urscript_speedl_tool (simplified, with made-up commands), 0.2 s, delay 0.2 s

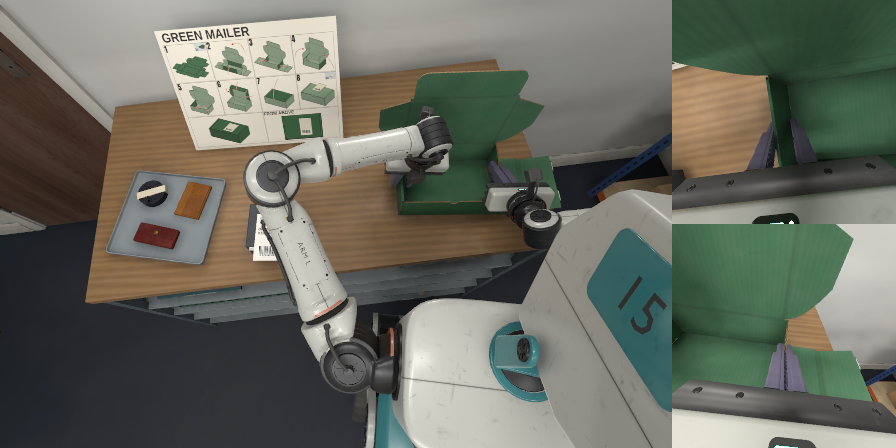R 362 772 445, 1 54 84, 100 0 -1, 2. L 127 786 418, -8 98 18, 100 8 0, 26. Base. Camera 819, -5 93 36, 100 5 0

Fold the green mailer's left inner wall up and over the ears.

right: speedl(in_tool([-0.001, 0.000, 0.001, 0.00, 0.00, 0.00]), a=5)
right: rq_move(255)
left: speedl(in_tool([0.000, -0.003, 0.001, 0.01, 0.00, 0.01]), a=5)
left: rq_move(217)
set_base([0.000, 0.000, 0.00])
